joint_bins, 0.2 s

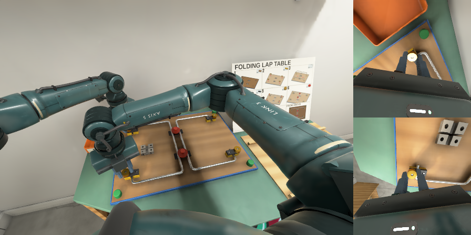R joints 87 6 -95 98 -94 86 79, 362 59 52, -1 0 -100, 23 -97 0, 24. L joints 90 9 -99 60 95 -82 -91, 561 39 52, -1 -1 -100, 62 -79 0, 24. Torso joints 330. Base. Head -19 41. Camera 109 -28 466, 71 -24 -66, -32 -95 0

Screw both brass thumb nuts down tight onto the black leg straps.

125 128 129 128 126 129 211 43 125 127 132 126 124 126 42 43 130 128 128 128 128 128
